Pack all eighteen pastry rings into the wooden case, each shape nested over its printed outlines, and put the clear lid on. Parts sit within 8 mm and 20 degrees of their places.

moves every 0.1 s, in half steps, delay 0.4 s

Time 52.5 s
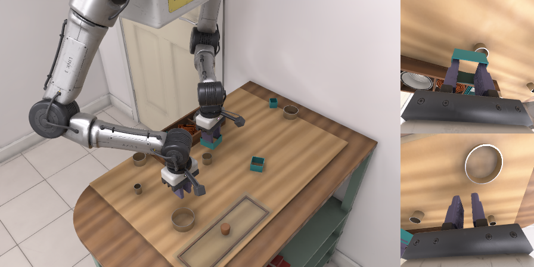C541 R480708421500600500428500431018e401643438 L500706480500600500440500420030e499659561

L416508520499510501500
L449506513
L470502507501504501500
L486500503
hold
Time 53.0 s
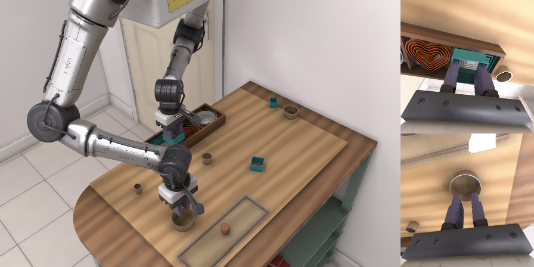C541 R479710411500600499427500431018e403642432 L469707487501600500431500428030e485654567

hold
hold
R501510501 L501506499
R503522503503500500500 L501516499499502501500
R503536503 L500530500
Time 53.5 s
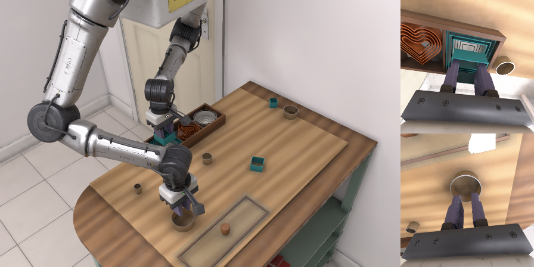C541 R480710411500600499427500431018e403642432 L463708489500600500429500429030e482653568

R503542500 L500542500
R500544500 L500546500
R500538500 L500542500
R500526500 L500528500
R500514500500500500516 L500514500500500500490
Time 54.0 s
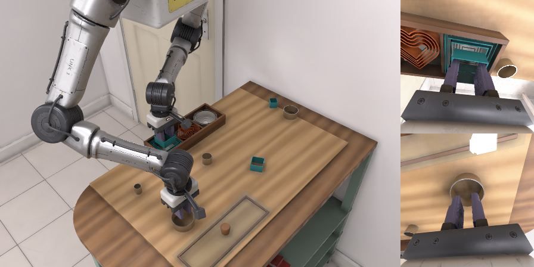C541 R480715411500600500427501431018e405643433 L463712489500600500428500430030e483654567

hold
hold
hold
hold
hold
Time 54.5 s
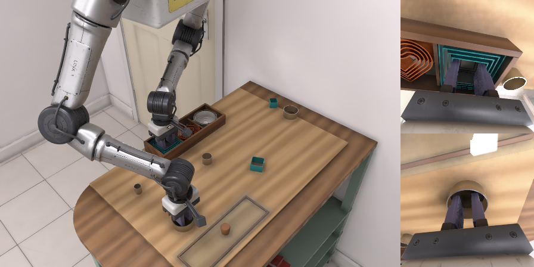C541 R480722411500600500427501431018e408645434 L463720489500600500428500430030e484654565

R500498500 L500498500
R500488500 L500490500
R500476500 L500478500
R500460500 L497460500
R501446501 L500446500
R503442514 L514450506500494500500
